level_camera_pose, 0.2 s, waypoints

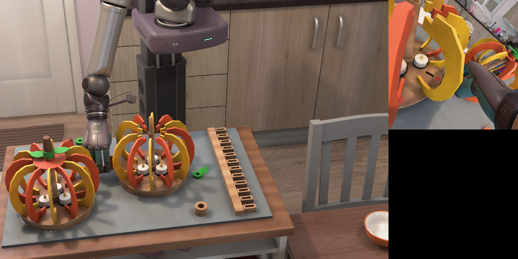R -246 1029 1347, 7 99 -11, 2 -11 -99, 1, tips 16 43 124, 22 60 125, 4 58 127, -10 40 66, -22 39 59. Base. Camera 1076, 1 56 83, 100 -1 0
R439757587507599489502489401001t500500500i500500500m500500500r500500500l500500500 B500500500

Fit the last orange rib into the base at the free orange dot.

R435753591503599486484487402000t501510496i500495498m500496498r500500501l501499500
